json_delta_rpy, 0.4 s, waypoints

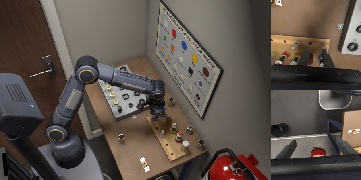R 329 -300 222, 1 0 -100, -3 100 0, 110. L 513 119 119, 0 1 -100, -3 100 1, 33. Camera 166 -464 1224, 23 56 -80, 92 -39 0

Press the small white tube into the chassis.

{"right": {"position": {"x": 0.1, "y": -0.3, "z": -0.1}, "rotation": {"roll": 0.1, "pitch": 0.0, "yaw": 0.0}}, "left": {"position": {"x": 15.2, "y": -77.1, "z": -18.9}, "rotation": {"roll": -0.2, "pitch": -0.2, "yaw": 0.0}}}
